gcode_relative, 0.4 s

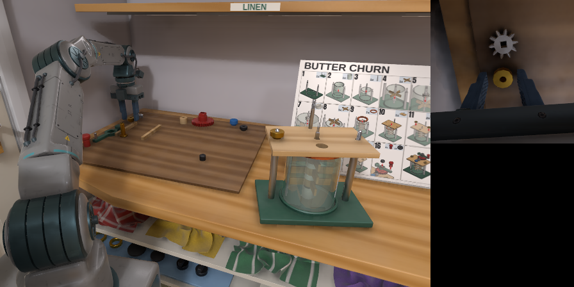R 697 176 28, 0 -1 -100, -11 -99 1, 40. Base. Camera -259 -333 390, 89 17 -42, 19 -98 0

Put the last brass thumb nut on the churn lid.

G91 G1 X-0.1 Y-0.4 Z-1.0 A0.0 B0.0 C0.0 S0.3
